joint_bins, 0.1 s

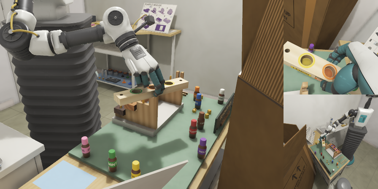R joints -2 45 106 15 -74 76, 449 -487 213, 22 13 -97, 53 -85 1, 39, tips 16 19 124, 23 73 125, 6 73 126, -10 42 56, -21 41 51. Torso joints 450. Base. Camera 440 -1154 513, -3 90 -43, 100 4 0

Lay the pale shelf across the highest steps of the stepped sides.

131 121 137 129 123 114 65 128 128 128 128 128 128 128 128 128 128 128 128 128 129 127 128 128 128 128
